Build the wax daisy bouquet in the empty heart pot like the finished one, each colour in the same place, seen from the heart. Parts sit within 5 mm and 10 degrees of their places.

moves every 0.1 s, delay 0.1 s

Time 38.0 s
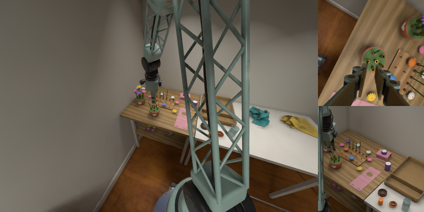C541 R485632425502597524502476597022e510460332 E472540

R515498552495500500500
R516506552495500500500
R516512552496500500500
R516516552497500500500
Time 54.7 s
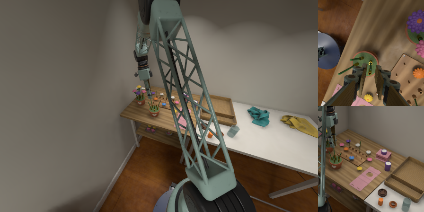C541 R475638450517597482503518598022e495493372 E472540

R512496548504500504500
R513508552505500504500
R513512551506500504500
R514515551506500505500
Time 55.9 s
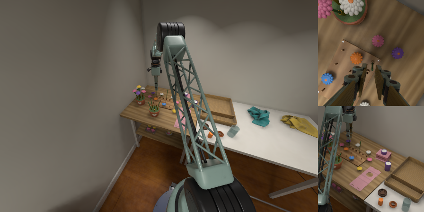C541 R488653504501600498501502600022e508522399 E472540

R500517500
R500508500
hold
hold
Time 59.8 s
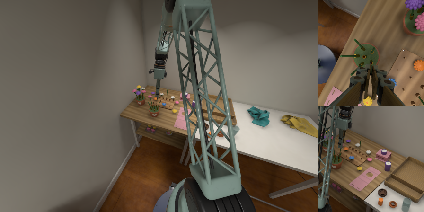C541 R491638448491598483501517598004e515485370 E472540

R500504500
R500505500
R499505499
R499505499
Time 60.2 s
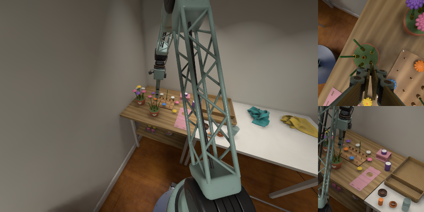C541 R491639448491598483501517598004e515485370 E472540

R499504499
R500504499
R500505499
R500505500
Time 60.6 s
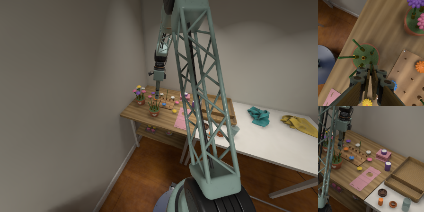C541 R490642448491598483501517598004e515486371 E472540

R500504500499500501500
R500504500
R500504500499500501500
R499505500499500501500
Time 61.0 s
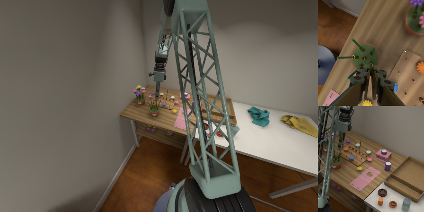C541 R490644448491598482501518598004e515487372 E472540

R500505500498500501500
R500505500
R500504500499500501500
R500503500
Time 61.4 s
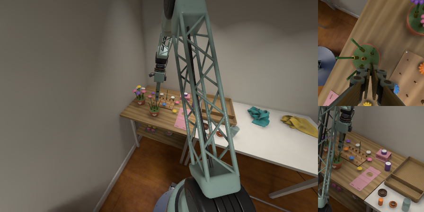C541 R490646448489597480501520598004e515489374 E472540

R500501500
hold
hold
R500501500500500500516
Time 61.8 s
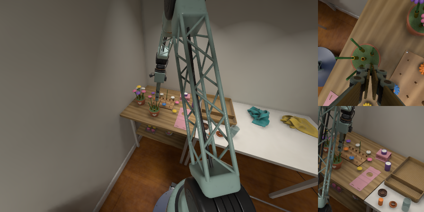C541 R490646448489597479500521598004e516490375 E472540

hold
hold
hold
hold
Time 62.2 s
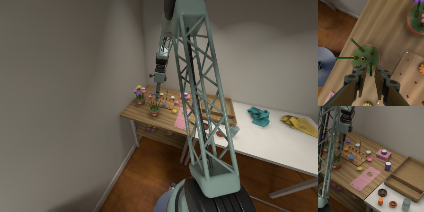C541 R490646448489597479500521598022e516490375 E472540

hold
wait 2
R501488502500500500534
R502477506
R500475520501500499500
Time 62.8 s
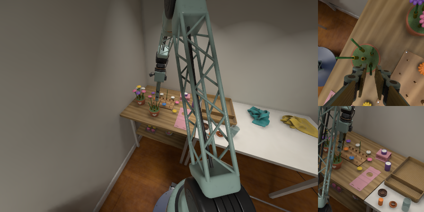C541 R491643448489597480501521598022e516489374 E472540

R496483535502500499500
R492495545502499498500
R491504549503500498500
R489512552504500498500
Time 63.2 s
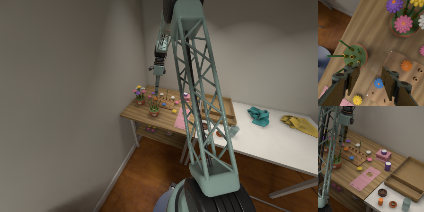C541 R489637464491598482500518598056e515492378 E472540

R490513551505500498500
R490515551506500498500
R490516551506500498500
R490518550506500499500
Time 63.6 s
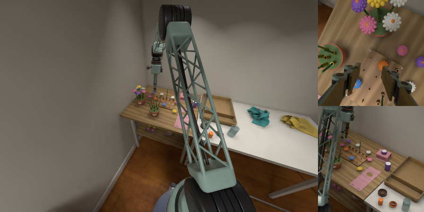C541 R485642485494599486501514599056e511508390 E472540

R490519549506500499500
R491521549507501498500
R490523549507501498500
R490525548507500498500
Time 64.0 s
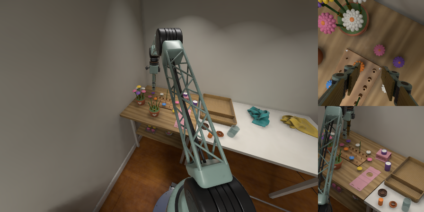C541 R481650506497600492502509600056e507527402 E472540

R491527545506500499500
R492528538506500499500
R494527530506500499500
R496522518
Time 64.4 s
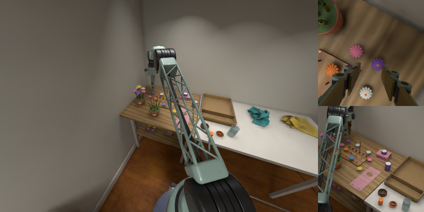C541 R477660523500600497501503600056e503551412 E472540

R498517509
R500509504
R500503502
hold
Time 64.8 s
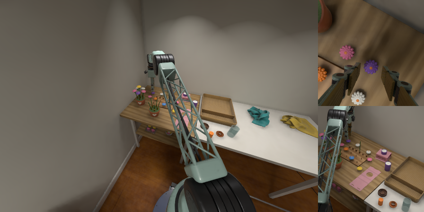C541 R477666527500600499501501600056e502559414 E472540

hold
R501511500
R501520499
R501524500
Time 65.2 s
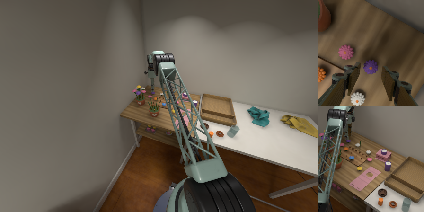C541 R477669527500600500502500600056e502558414 E472540

R501520500
R500516501
R500512500
R500506499
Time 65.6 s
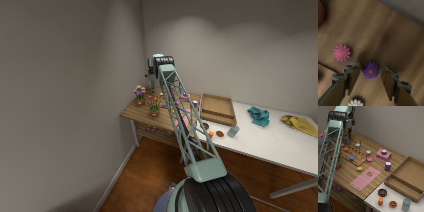C541 R477677527500600500502500600056e502562415 E472540

hold
hold
hold
R500500501500500500485
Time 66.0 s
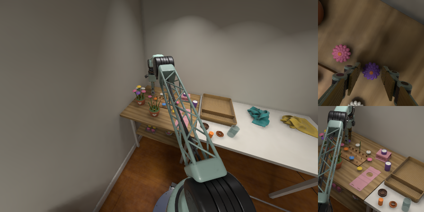C541 R477678526500600500502500600056e502562415 E472540

hold
hold
hold
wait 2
R500488500
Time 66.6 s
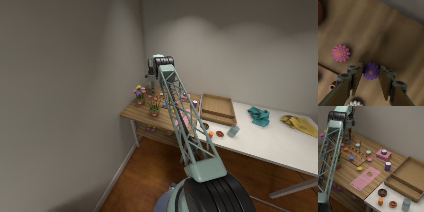C541 R477678527500600500502500600042e502562415 E472540

R500475498
R501461490501500500500
R501457482502500500500
R502459474502500500500
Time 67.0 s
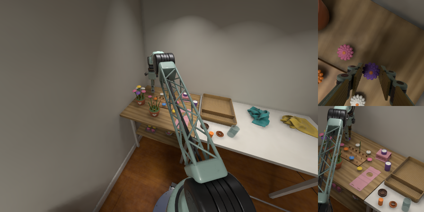C541 R477669525500600501502499600042e502554412 E472540

R502467470502500500500
R503473466502500500500
R503473461502500500500
R503475456501500500500
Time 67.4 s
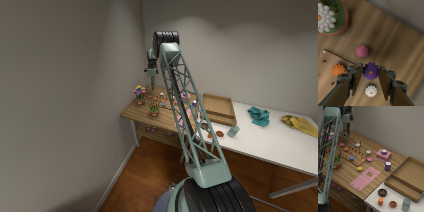C541 R478654512499600506502494600042e504526401 E472540

R503477453501500500500
R503479452501500500500
R504480451501500499500
R504483450501500499500
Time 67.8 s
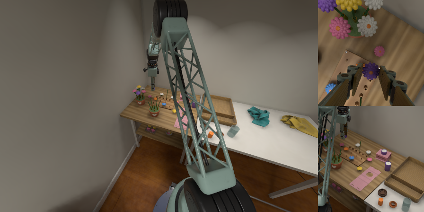C541 R479644493498599512502488599042e505501384 E472540

R504484450501500500500
R504485450501500500500
R504487450500500500500
R503488449500500499500
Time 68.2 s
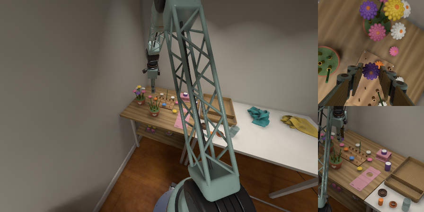C541 R481637471498598517502483598042e507483366 E472540

R504490449500500499500
R504491448501500500500
R504492449501500500500
R503494449501500500500
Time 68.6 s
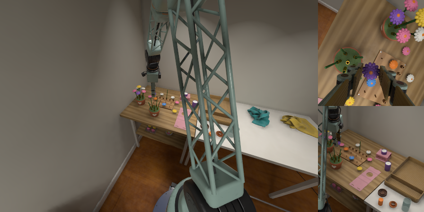C541 R483633449498598522502478598042e509469348 E472540

R503496450500500499500
R504499454500500500500
R503504462499500500500
R502509475
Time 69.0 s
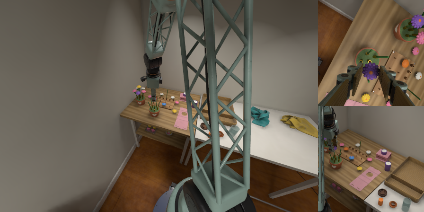C541 R484631427498596526502474596042e511460332 E472540

R501512490
R500512500
hold
hold
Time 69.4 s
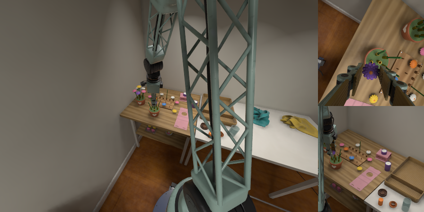C541 R485635420498597526502474597042e511460331 E472540

hold
R500500501
hold
hold
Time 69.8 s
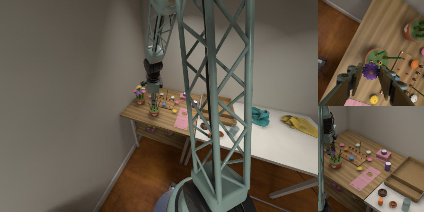C541 R485636421498597525502475597042e511460332 E472540

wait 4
R500501501
R500503501
R500504501
R500505501
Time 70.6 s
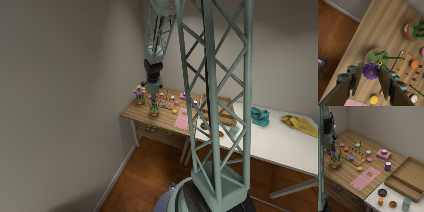C541 R485636421498597525502475597042e510460333 E472540

R500505501
R500505501
R500505501
R500505502
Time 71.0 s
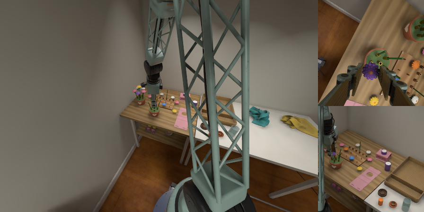C541 R485638422498597525502475597042e510461334 E472540

R500504502
R500502501499500500500
R499502501498500500500
R499503502
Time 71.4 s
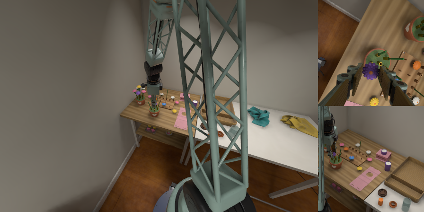C541 R485640422498597524502476597042e509463336 E472540

R500503502499500500500
R500502501
R500503501
hold
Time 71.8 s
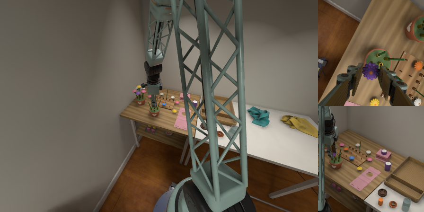C541 R485641423498598522502478598042e509464338 E472540

hold
hold
hold
R500500500
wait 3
R500500500500500500503
hold
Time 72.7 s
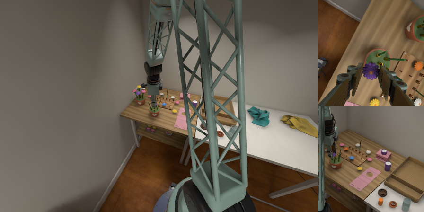C541 R485641423498597522502478597042e509464338 E472540

hold
R500501499
hold
hold
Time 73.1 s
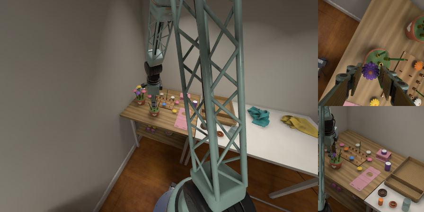C541 R485641423498597522502478598045e509464338 E472540

hold
R500500500500500500510
hold
hold
hold
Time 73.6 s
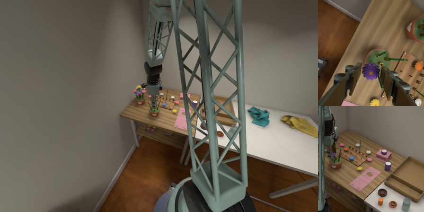C541 R485642423498597522502478597055e509464338 E472540

R500495499
R500484496
R499472499
R497464511499500500500
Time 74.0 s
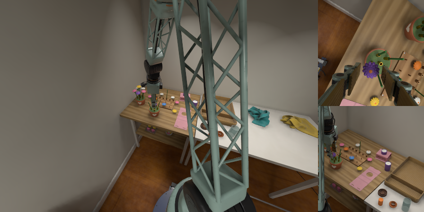C541 R485637422498597522502478597055e510462336 E472540

R494468526497500500500
R492483541496500499500
R490500550496500499500
R489512553496500500500
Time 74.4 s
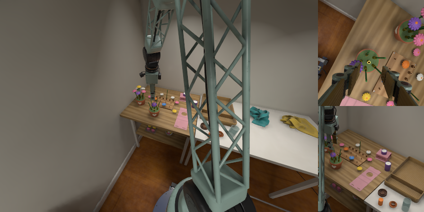C541 R482626434499598518501482598055e511461335 E472540

R490516552497500500500
R490520552498500500500
R490522551499500500500
R491523549499500500500
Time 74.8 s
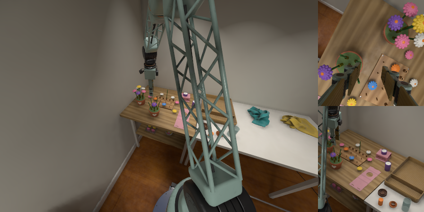C541 R478633456499599511501489599055e506475355 E472540

R490525548499500500500
R490527548499500500500
R490528548499500501500
R491529548499500501500
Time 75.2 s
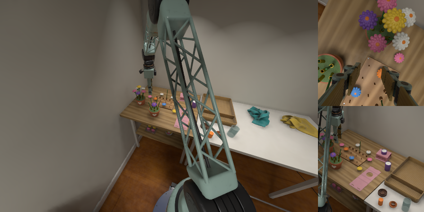C541 R474643477500600506501494600055e502492374 E472540

R492530547499500500500
R491532545499500500500
R492532542500500501500
R494531537500500501500
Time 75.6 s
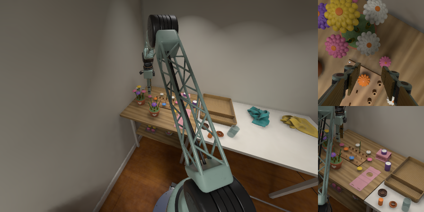C541 R470655496500600500501500600055e498515392 E472540

R495526528
R496521518
R498514509
R499506504502501500500
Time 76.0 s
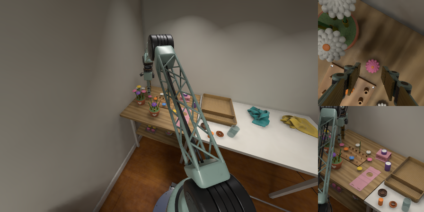C541 R468665506500600499501501600055e497533403 E472540

hold
R500500500
hold
R501505500
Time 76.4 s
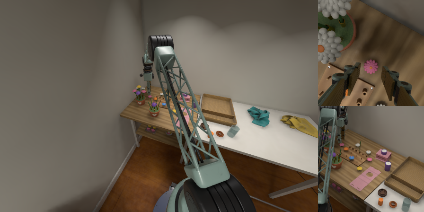C541 R468666507500600500502500600055e496534403 E472540

R501513500
R502521500
R501523500
R501519500
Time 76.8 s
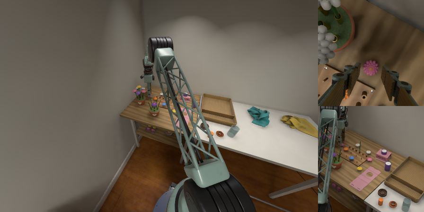C541 R468672507500600500502500600055e496536404 E472540

R500515500
R500511500
hold
hold
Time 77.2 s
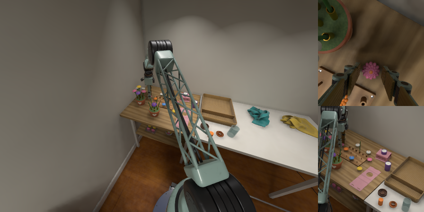C541 R468678507500600500502500600055e496540406 E472540

R500499500
hold
R500500500500500500485
R500500500
hold
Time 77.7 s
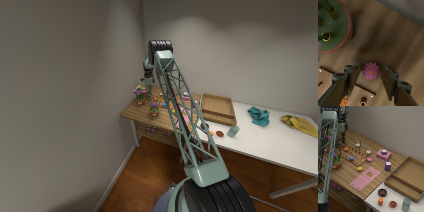C541 R468678507500600500502500600055e496539406 E472540

hold
hold
hold
R500487500
R501474498
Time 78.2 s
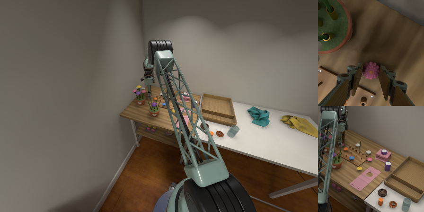C541 R468678507500600500502500600042e496539406 E472540

R504461490501505499500
R508458480501511497500
R511457469501514496500
R512462463501516496500
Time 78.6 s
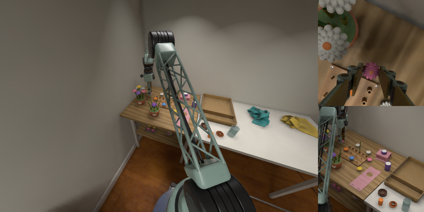C541 R470664503502600502510498600042e497527399 E472540

R511467458501516495500
R508470456501516495500
R505473453500517495500
R503475452500517495500
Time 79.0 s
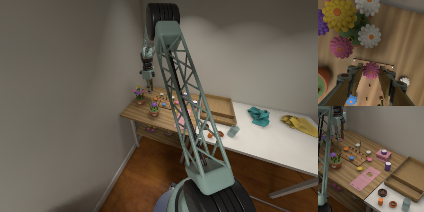C541 R474649485507600505532493594042e498504384 E472540

R499477451501516495500
R496478450501516496500
R493480450501517496500
R491483450501517495500
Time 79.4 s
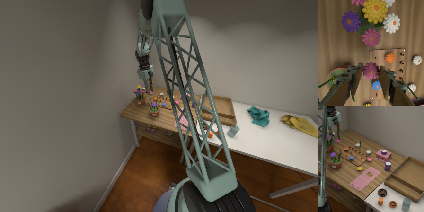C541 R474639464514599507554486583042e496488368 E472540

R486486451502516495500
R483489453502515496500
R484496460501512497500
R486503470499508498500
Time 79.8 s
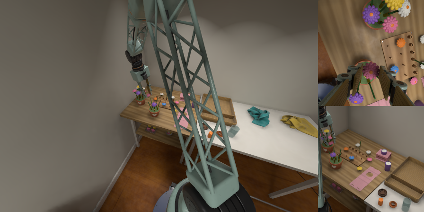C541 R469632444521597510571478567042e492477353 E472540

R493510485
R499512496498501500500
R501509501
R500503500
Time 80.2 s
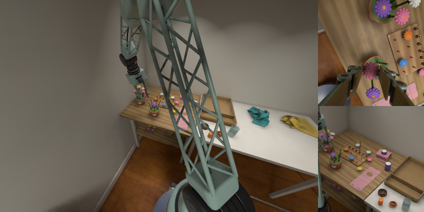C541 R465635436523597509575477562042e488476350 E472540

hold
hold
hold
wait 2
R501500499
